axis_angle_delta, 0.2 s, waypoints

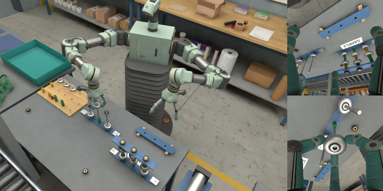R 519 -212 172, -1 0 -100, -92 39 1, 44, tips 0 -31 146, 26 15 146, -26 14 147. L 505 184 232, 13 -17 -98, 39 91 -11, 142, tips 0 82 147, 71 -41 147, -71 -41 147. Base. Camera 1323 220 1136, -70 -13 -70, -24 97 5

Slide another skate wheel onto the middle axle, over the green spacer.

right position: 0.4 -0.1 -3.4; rotation: 0.41 0.91 0.00 6.7; gripper: 2.9; thumb: 0.0 0.8 -0.2; index: -1.1 -0.7 -0.4; middle: 1.1 -0.5 -0.4
left position: 0.0 0.0 0.0; rotation: 1.00 0.07 0.05 0.1
